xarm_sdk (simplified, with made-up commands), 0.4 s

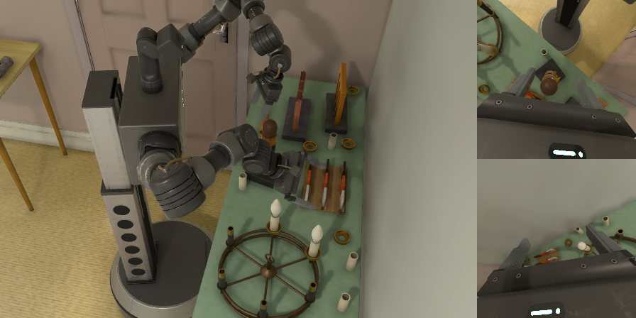R 515 -373 422, 81 -4 -58, -33 -86 -40, 110. L 396 46 346, -30 -6 -95, -19 98 0, 81. Base. Camera 232 -1227 1467, 5 68 -73, 100 -6 1
right.set_servo_cartesian([514.6, -373.5, 421.7, -145.3, -45.4, -47.2])
right.set_gripper_position(850)
left.set_servo_cartesian([396.4, 46.3, 345.7, -179.9, -17.9, -169.0])
left.set_gripper_position(625)
base.move(0.0, 0.0, 0.0)

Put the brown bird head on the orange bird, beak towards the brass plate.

finish()
